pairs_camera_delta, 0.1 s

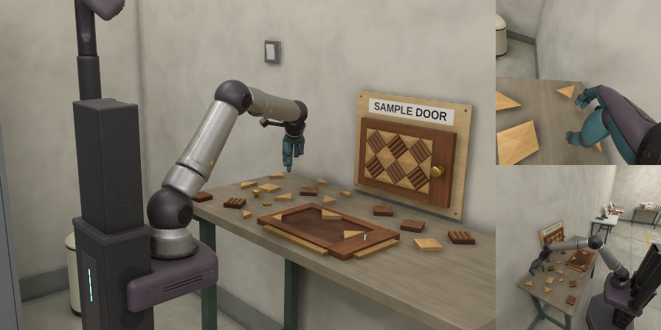R 141 1 1971, 0 97 25, 2 -25 97, 57, tips 14 11 124, 24 83 125, 6 83 125, -10 40 66, -22 39 60. Base. Camera 1377, 0 -97 -26

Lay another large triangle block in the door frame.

position x=-16 y=-2 z=+65 rotation rx=+0.3 ry=+0.5 rz=+0.0 grip=+1 thumb thumb_x=+0 thumb_y=+0 thumb_z=+0 index index_x=+0 index_y=+0 index_z=+0 middle middle_x=+0 middle_y=+0 middle_z=+0 ring ring_x=+0 ring_y=+0 ring_z=-1 little little_x=+1 little_y=+0 little_z=+0 | base forward=+0 left=+0 turn_left=+0.0
